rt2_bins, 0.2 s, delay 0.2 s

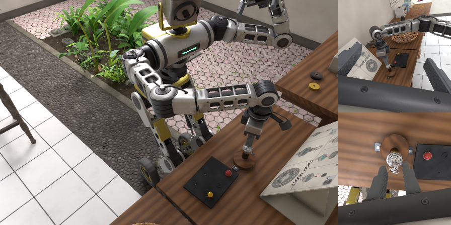R 529 -77 130, 0 -1 -100, 44 -90 0, 26. L 278 158 428, 48 -85 -19, -83 -38 -41, 110. Base. Camera 815 -620 835, -57 41 -71, 61 80 -2

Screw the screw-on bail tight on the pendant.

0 128 128 128 128 128 205 207 128 128 128 128 128 128 0 128 128 128
